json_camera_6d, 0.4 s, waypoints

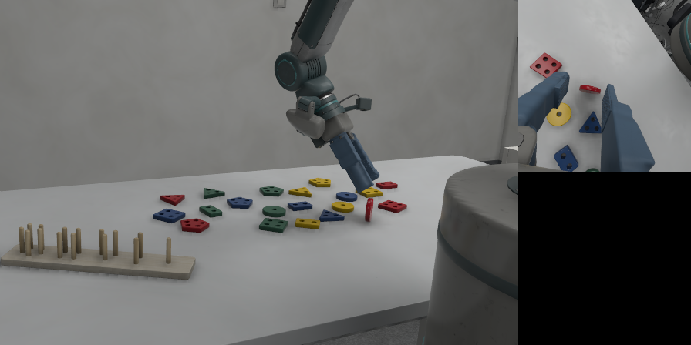R 196 20 1129, 47 88 -6, -37 13 -92, 56. Camera 383, 5 -96 -26
{"arm": {"position": [0.196, 0.020, 1.129], "rotation": [0.800, -0.458, -0.387, -0.370, 0.131, -0.920], "gripper": 0.056}}

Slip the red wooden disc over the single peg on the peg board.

{"arm": {"position": [0.189, 0.073, 1.141], "rotation": [0.802, -0.460, -0.381, -0.360, 0.136, -0.923], "gripper": 0.056}}
